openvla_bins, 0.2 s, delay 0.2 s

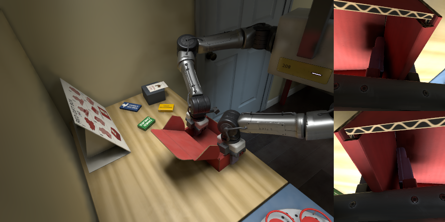R 134 93 947, 0 69 73, 59 59 -56, 23. L 258 189 797, 20 85 50, 55 32 -77, 17. Base. Camera 694, -10 -78 -62

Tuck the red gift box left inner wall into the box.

128 128 128 128 128 128 63 128 128 127 129 128 128 86 128 128 128
